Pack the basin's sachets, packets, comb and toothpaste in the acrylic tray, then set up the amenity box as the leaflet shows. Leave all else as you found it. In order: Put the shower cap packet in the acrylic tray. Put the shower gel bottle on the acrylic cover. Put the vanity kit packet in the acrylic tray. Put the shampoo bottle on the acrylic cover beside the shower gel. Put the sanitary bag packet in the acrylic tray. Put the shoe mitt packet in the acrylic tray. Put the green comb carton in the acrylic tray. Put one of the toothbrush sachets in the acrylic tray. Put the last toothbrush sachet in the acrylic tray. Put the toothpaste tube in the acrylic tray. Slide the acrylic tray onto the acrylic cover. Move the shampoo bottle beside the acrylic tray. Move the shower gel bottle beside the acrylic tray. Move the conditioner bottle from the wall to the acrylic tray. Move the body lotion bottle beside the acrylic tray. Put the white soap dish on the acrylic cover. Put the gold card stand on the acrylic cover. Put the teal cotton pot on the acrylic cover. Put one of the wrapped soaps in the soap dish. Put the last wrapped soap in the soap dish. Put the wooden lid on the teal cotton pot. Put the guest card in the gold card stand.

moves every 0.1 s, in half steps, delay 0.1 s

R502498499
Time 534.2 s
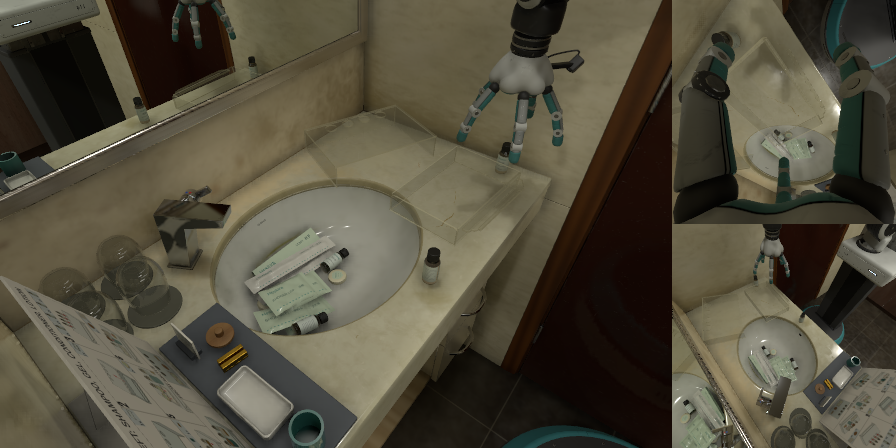C543 R579607435500600500430500428158t500410647i585472647m553573647r447573647l415472647e613485359

B503499501
B511497502
R500500500 B521494505
B531492507
B539489509
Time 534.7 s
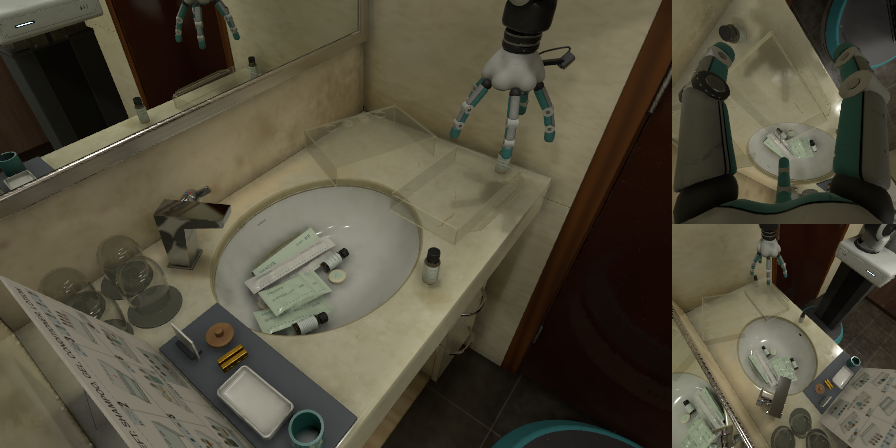C543 R575606439500600500431500428158t500410647i585472647m553573647r447573647l415472647e610485363

B545488510
B547487511
B547487511
B544488510
B539490509
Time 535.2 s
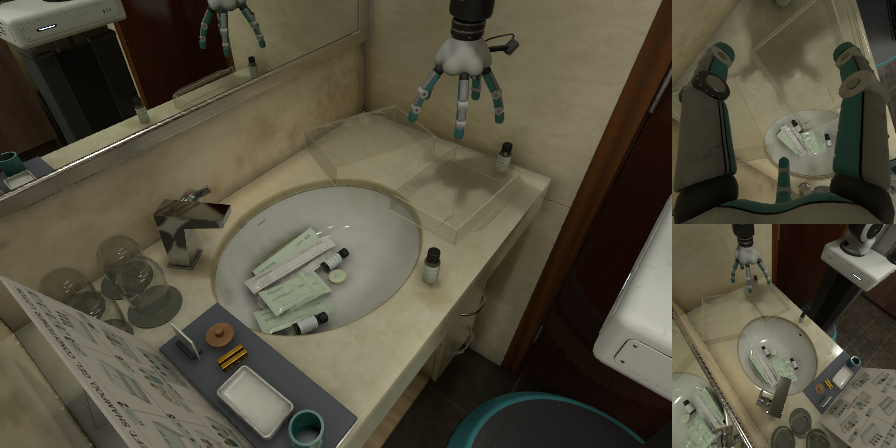C543 R557607459500600500434500425158t500410647i585472647m553573647r447573647l415472647e596485382

B532492508
B522494506
B512497503
hold
hold
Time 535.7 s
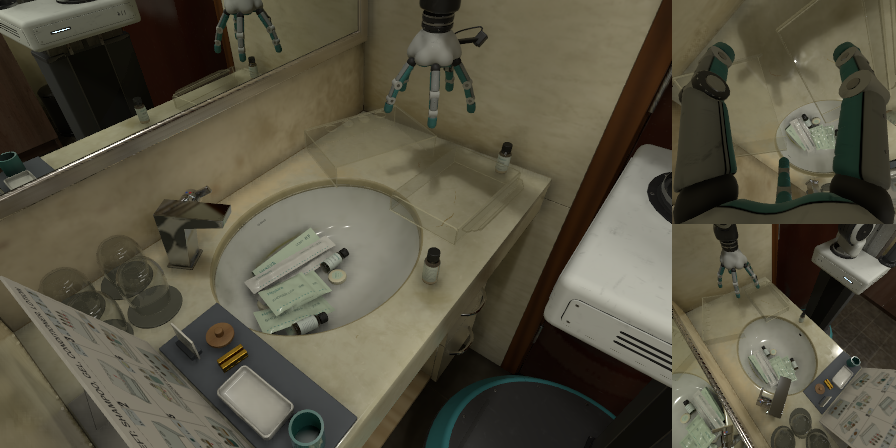C543 R547607468500600500435500424158t500410647i585472647m553573647r447573647l415472647e586485394

hold
hold
hold
R502504499
R502514499e500518500
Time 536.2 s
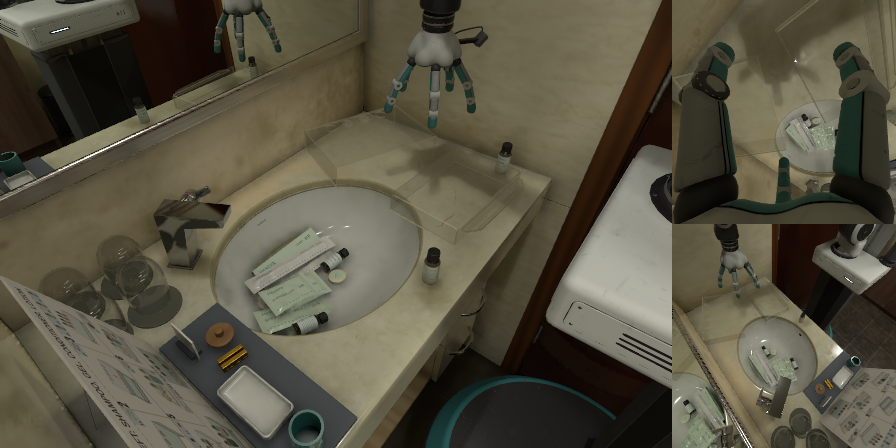C543 R547607467500600500435500424158t500410647i585472647m553573647r447573647l415472647e586485394

R502532499e500536500
R501546498e499546502
R501550498e497546505
R502546499e499544502
R502540499e500542500
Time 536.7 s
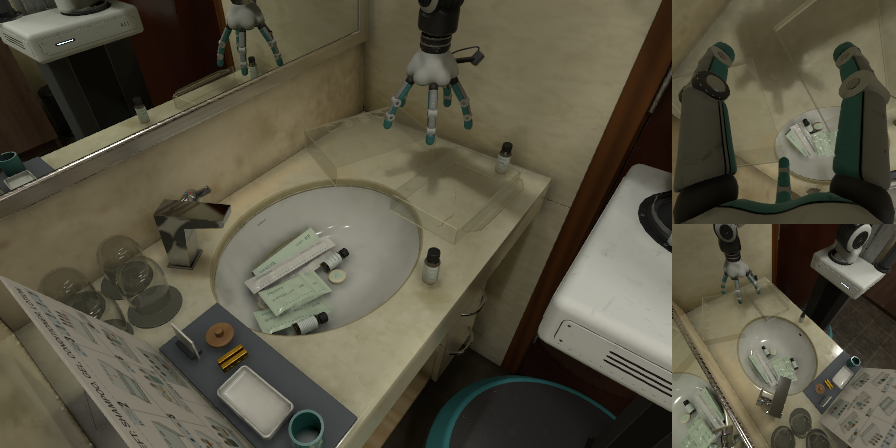C543 R547619467500600500435500424158t500410647i585472647m553573647r447573647l415472647e585496395

R502536499e500542500
R501532498e501540498
R501520498e503530495
hold
R502498499
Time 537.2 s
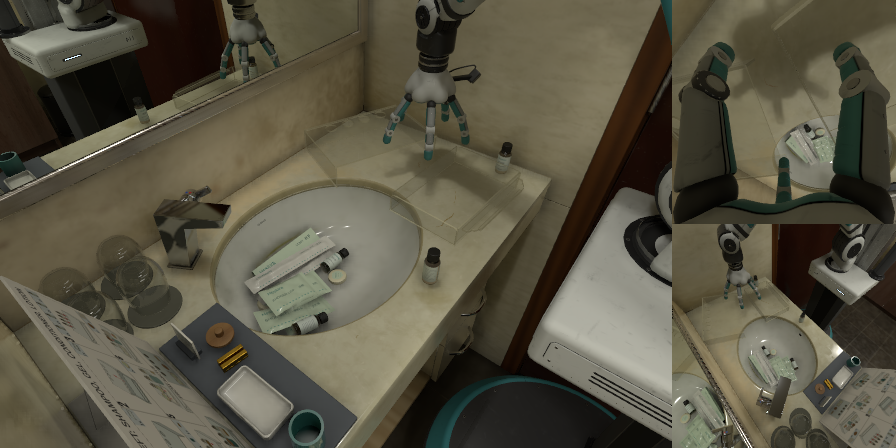C543 R547626467500600500435500424158t500410647i585472647m553573647r447573647l415472647e586504394

hold
hold
hold
R482500482500498500500t500503500i497501500m498497500r502497500l503501500
R462502463502494499500t500507500i493502500m496494500r504494500l507502500
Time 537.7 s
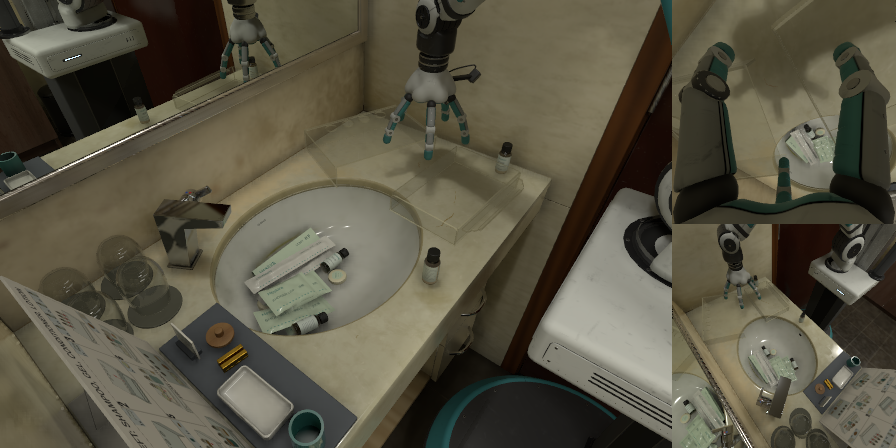C543 R546626466500600500436500423158t500411647i585472647m552572647r448572647l415472647e585504393

R437504443502492499500t500510500i491503500m494492500r506492500l509503500
R420504428502490501500t500510500i490503500m494492500r506492500l510503500
R406504415502486501500t500509500i490503500m494492500r506492500l510503500
R401504411502486501500t500506500i490503500m494492500r506492500l510503500
R398506409502486499500t500505500i490504500m494491500r506491500l510504500
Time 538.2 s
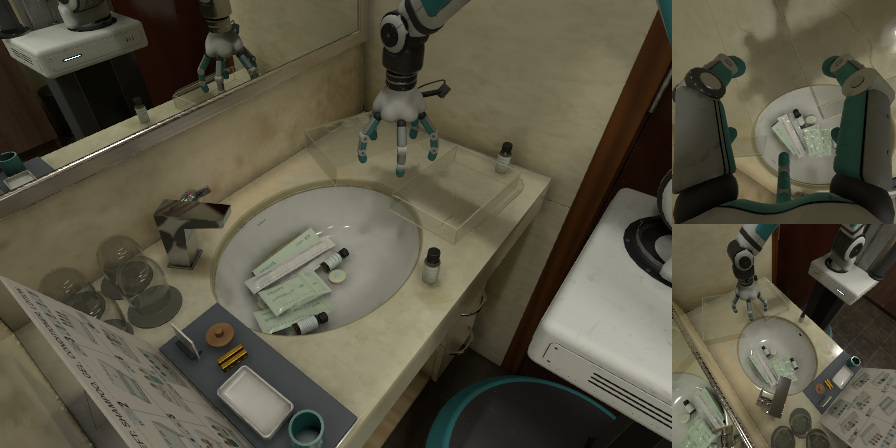C543 R524627447500600502444502417131t500426647i569477647m543559647r457559647l431477647e577502385

R398506409502486499500t500505500i490504500m494491500r506491500l510504500
R398506409502486501500t500507500i490504500m494491500r506491500l510504500
R398506409502486501500t500508500i489503500m493491500r507491500l511503500
R398506409501486502500t500508500i489503500m493491500r507491500l511503500
R401512411501486502500t500508500i489503500m493491500r507491500l511503500
